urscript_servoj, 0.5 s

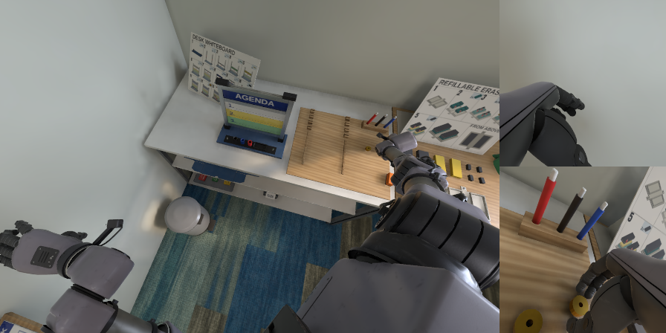R joints -17 52 29 43 -20 63, 60 -867 24, 1 0 -100, 0 -100 0, 36, tips 15 22 124, 23 73 125, 5 72 125, -11 40 66, -27 38 59. L joints 9 4 132 149 66 -149, 560 273 397, 65 28 -71, -56 -45 -69, 96, tips 15 12 123, 26 -105 124, 5 -106 125, -16 -106 122, -40 -102 103. Torso joints 579. Base. Camera 202 -42 869, 29 -28 -92, -70 -71 0
servoj([-0.2990, 0.9078, 0.5080, 0.7482, -0.3483, 1.0994]) # right
rq_move(160) # right
set_thumb([0.015, 0.022, 0.124]) # right
set_index([0.023, 0.073, 0.125]) # right
set_middle([0.005, 0.072, 0.125]) # right
set_ring([-0.011, 0.040, 0.066]) # right
set_little([-0.027, 0.038, 0.059]) # right
servoj([0.1525, 0.0761, 2.3005, 2.5963, 1.1552, -2.6026]) # left
rq_move(0) # left
set_thumb([0.015, 0.012, 0.123]) # left
set_index([0.026, -0.105, 0.124]) # left
set_middle([0.005, -0.106, 0.125]) # left
set_ring([-0.016, -0.106, 0.122]) # left
set_little([-0.040, -0.102, 0.103]) # left
set_torso([0.579])
set_base([0.000, 0.000, 0.0000])

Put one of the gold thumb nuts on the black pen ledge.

servoj([-0.2679, 0.9064, 0.4776, 0.7633, -0.3486, 1.0576]) # right
rq_move(219) # right
set_thumb([0.015, 0.031, 0.124]) # right
set_index([0.022, 0.061, 0.125]) # right
set_middle([0.005, 0.064, 0.125]) # right
set_ring([-0.012, 0.041, 0.065]) # right
servoj([0.1526, 0.0776, 2.3006, 2.5976, 1.1561, -2.6019]) # left
